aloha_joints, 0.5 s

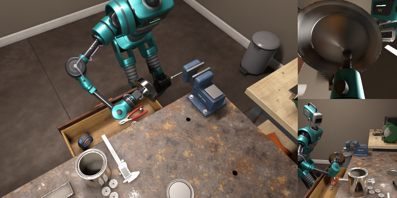R joints 70 70 -74 92 1 85 85, 384 -221 54, -17 95 25, -85 -27 45, 0. Torso joints 361. Camera 961 -589 896, -49 32 -81, 55 84 0
[1.213, 1.220, -1.290, 1.612, 0.016, 1.476, 1.488, 0.00, 0.361]

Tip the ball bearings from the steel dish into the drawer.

[1.222, 1.230, -1.288, 1.622, -0.007, 1.458, 1.501, 0.00, 0.361]
